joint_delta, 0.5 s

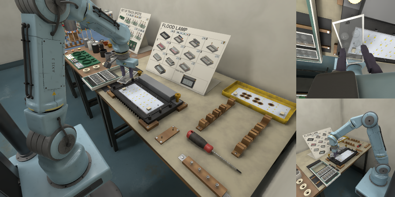R joints -30 16 -7 110 -15 63 -19, 456 177 97, 0 0 -100, 41 -91 0, 35. Torso joints 337. Base. Camera 99 -479 499, 48 63 -61, 78 -63 -3

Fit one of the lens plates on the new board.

R521490442578541423675465 B500500500
